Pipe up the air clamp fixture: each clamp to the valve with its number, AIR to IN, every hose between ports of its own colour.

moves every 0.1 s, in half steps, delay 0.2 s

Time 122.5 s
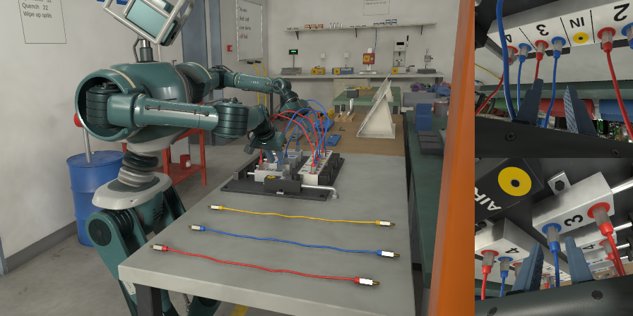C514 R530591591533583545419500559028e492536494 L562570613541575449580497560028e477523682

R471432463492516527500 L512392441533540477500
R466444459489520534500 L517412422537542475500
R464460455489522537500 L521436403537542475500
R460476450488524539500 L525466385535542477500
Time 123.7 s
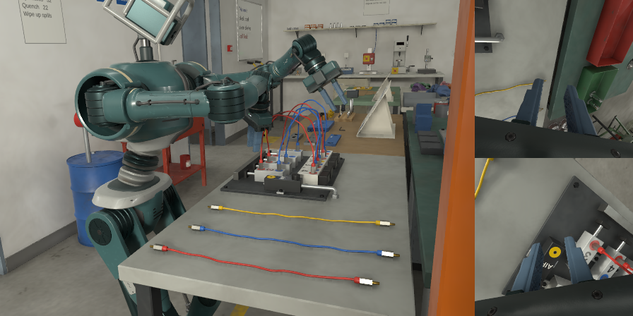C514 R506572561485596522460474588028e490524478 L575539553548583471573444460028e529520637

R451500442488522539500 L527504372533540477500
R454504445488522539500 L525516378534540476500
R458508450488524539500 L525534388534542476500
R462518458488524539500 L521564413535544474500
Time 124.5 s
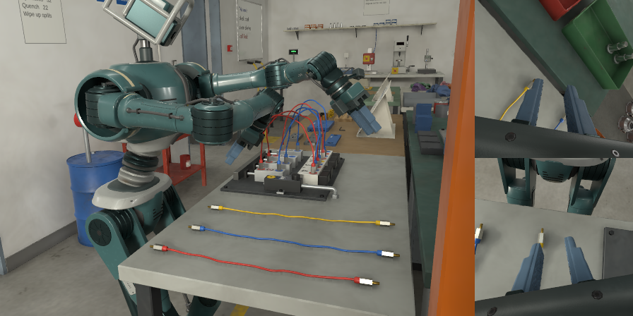C514 R487576539441578520508481598028e483533463 L585551507562576480513465407028e532518590

R489572491488522536500 L503632487531538479500e495552484
R494572495491516526500 L501626488526532482500e493546477
R496564499496510515500 L502614491521524486500e489548479
R497548500498504506500 L500584497510514493500
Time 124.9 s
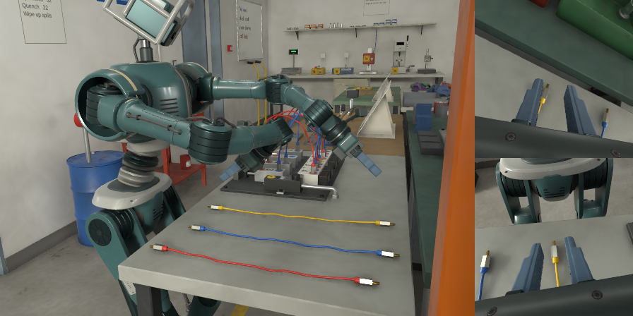C514 R484588536425561525528495596028e481544463 L587579502568570479480489403028e532530586

R500530500 L498552499
R500514500 L499524502500500500500
R500504500
hold
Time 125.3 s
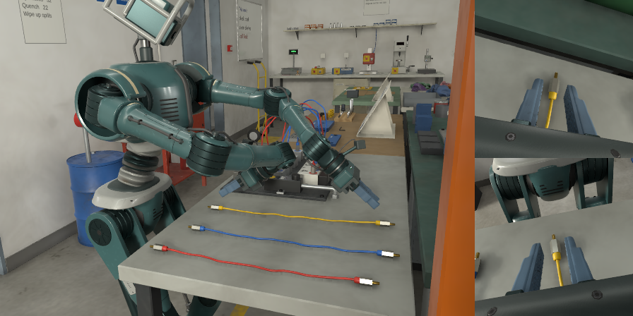C514 R483599536421556527532500595028e480550465 L587597501570567477469500405028e530538583

hold
hold
R497508500 L502508497
R492520501 L505518494
R487536500 L506534492
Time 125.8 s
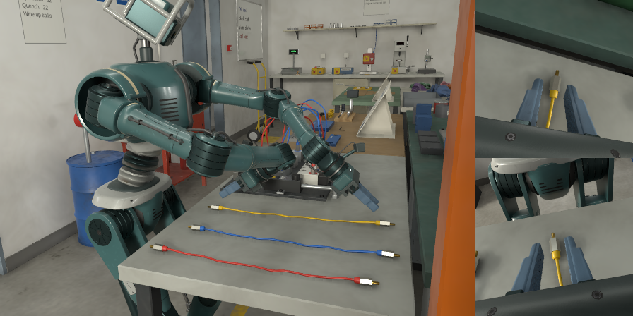C514 R483599536422556527532500595028e480550465 L587599501570567477469500405028e530539582

R486546499 L506544492500502497500
R491542498 L504540495
R498530499 L500528497500500500500
R500516500 L500514500
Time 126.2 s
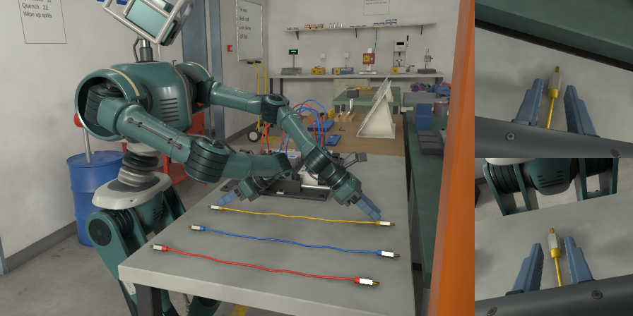C514 R481607536421556527532500595028e479554465 L588606499571567476468500405028e528543579

R499506502500500500472 L500508500500500500472
R500502500
hold
hold
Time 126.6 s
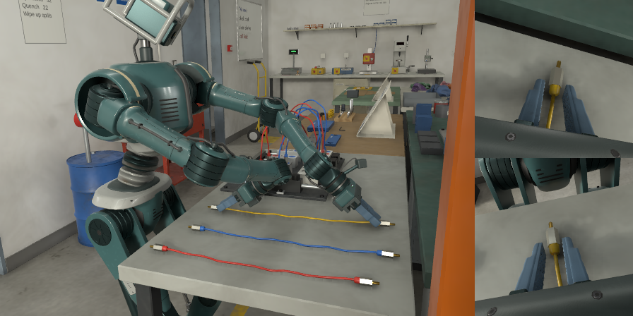C514 R481610536421556527532500595018e478556466 L588609499571567477469500405020e526545578

hold
hold
hold
hold
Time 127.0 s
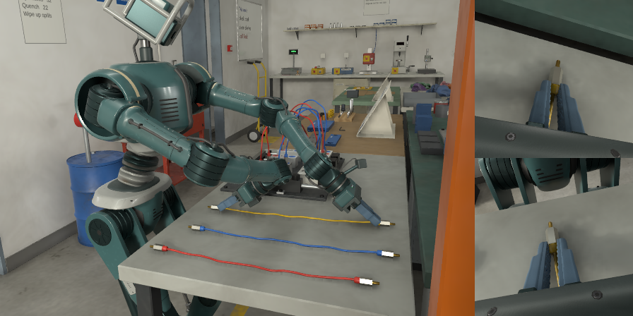C514 R481610536421556527532500595011e478556466 L588609499571567477469500405010e526546578

R502492501 L499482502
R503482500 L496460502499498504500
R504464498499498494500e507472490 L494426508496492515500
R506450499498496486500 L492400514495488524500
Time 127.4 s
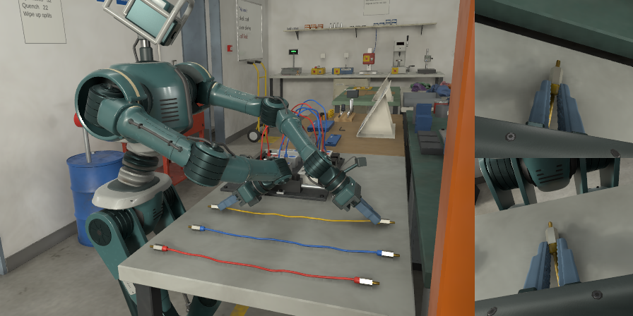C514 R481609536422556527532500595010e478556466 L588606499571567477469500405011e527545578

R510434500497494475500 L491380516494486531500
R511424499497492468500 L489374517494484538500
R512416497496490462500 L489368517492482540500
R514416498496490459500 L488368519492480540500
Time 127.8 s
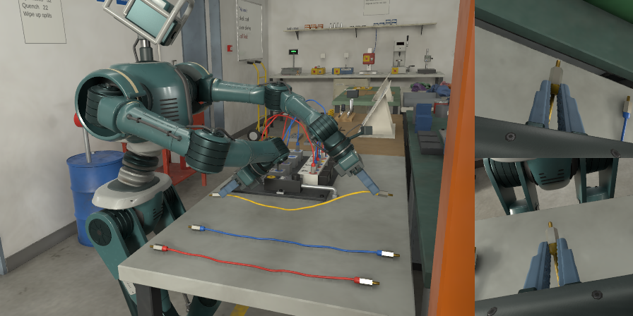C514 R483597536429567523528497596010e480548463 L586585502559578480478491403011e531534584

R514414498496490459500e501420483 L486370522494482538500
R514414498498490460500e500420487 L481372525494482538500
R514414498498490460500 L472374537492480540500
R516416499497490458500 L466382552492480544500
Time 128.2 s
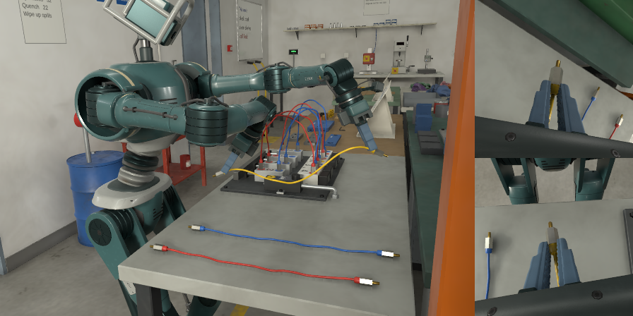C514 R486579535451586516520493598010e480532458 L583557507537591482495483402011e531520584

R517416501497490458500 L467408576490478546500
R522418501496490459500 L471438597492478547500
R533428500496490459500 L474468613494480544500
R541438499496490459500 L472488622494480541500
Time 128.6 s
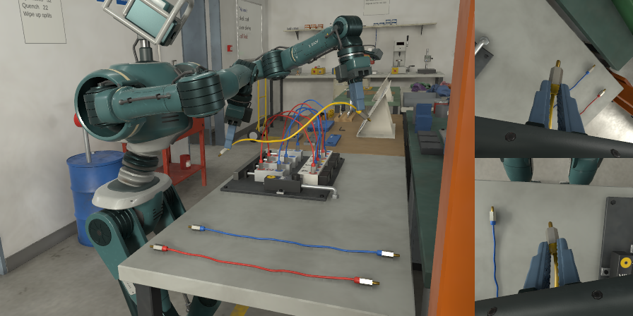C514 R489561535479597512510490599010e479516457 L576534520510597480517478404011e530508586

R554450499496490459500e488452506 L467500628494480538500e512520623
R564460501494490458500 L465500632494482538500e498506627
R577472501496490456500 L462500632494482538500e488502624
R587482501497490458500 L460500631492482540500e476502620
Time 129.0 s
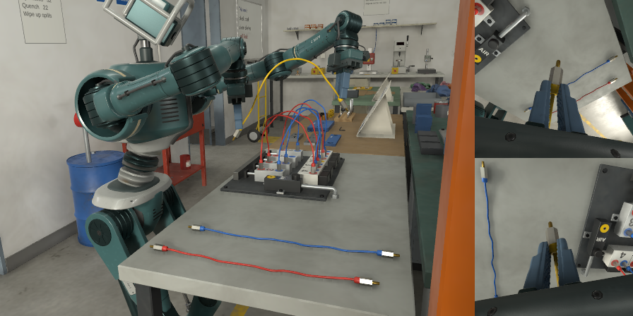C514 R499549535508599508499492600010e476505457 L570531546485596475536481409011e533510607

R594492499496490459500 L460502631494482541500e472512609
R593494500496490459500 L463500630495480539500
R583496500497492465500 L464500626495482536500e464520590
R567498501497494470500 L465500614494484534500e455498582
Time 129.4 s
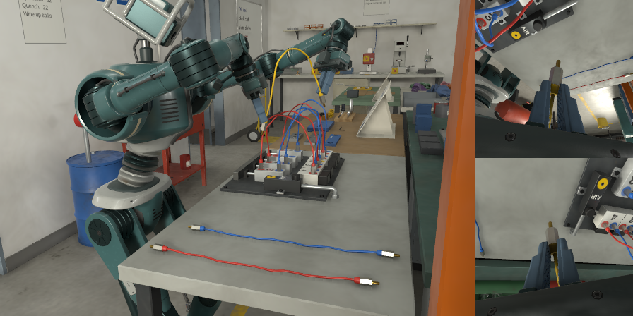C514 R518545535537593507490496599010e476502459 L561530573462586466552489415011e529511633

R547498501499496479500 L474500586498488526500e462480556
R527498501500498487500 L484500553498492516500e474482533
R513500500 L493500525500496507500e485488516
hold
